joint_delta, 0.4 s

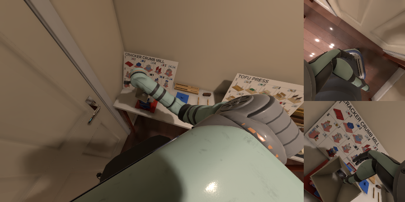R joints 24 14 -22 107 42 -144 121, 453 -207 1054, -1 -2 -100, 70 -71 1, 54, tips 13 8 107, 18 76 107, 3 73 105. L joints -7 9 -23 32 93 -17 68, 161 205 618, 53 -68 -51, 27 -43 86, 81, tips 13 10 103, 18 -89 104, 3 -90 105. Torso joints 443. Base. Head -29 57. Camera 53 -33 1562, 47 -26 -84, -48 -88 0

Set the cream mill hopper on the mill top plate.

R499502498500499504500499t500497498i500498498m500491500 Lt500500500 B500500500
